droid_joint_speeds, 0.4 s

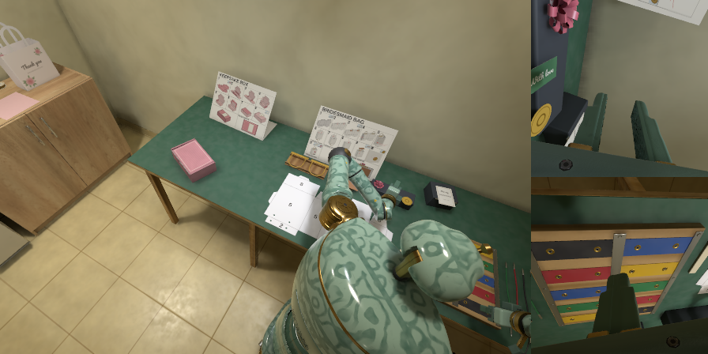R joints 80 52 -76 110 108 -79 18, 499 -163 151, 17 42 -89, -86 50 7, 0. L joints 86 60 -115 121 27 -117 71, 536 382 163, 84 52 -17, 10 16 98, 27. Torso joints 306. Base. Camera -321 -71 1109, 24 58 -78, 94 -34 3

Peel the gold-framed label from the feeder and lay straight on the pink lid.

[0.00, 0.00, 0.00, 0.01, 0.00, 0.00, 0.01, 1.00, 0.00, 0.00, 0.00, 0.00, 0.00, 0.00, 0.00, 0.75, 0.000, 0.092, -0.082, -0.032]
